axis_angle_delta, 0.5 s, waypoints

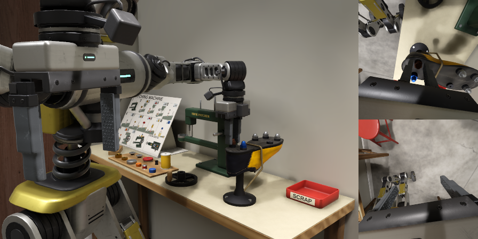R 302 -354 327, 0 0 -100, 0 -100 0, 110. L 287 326 194, 0 0 -100, 37 93 0, 27. Base. Camera 561 -628 426, -42 89 -17, 90 43 -1

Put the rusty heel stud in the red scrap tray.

left position: 0.0 0.0 0.0; rotation: 0.00 0.00 -1.00 57.6
base: 0.0 0.0 0.0
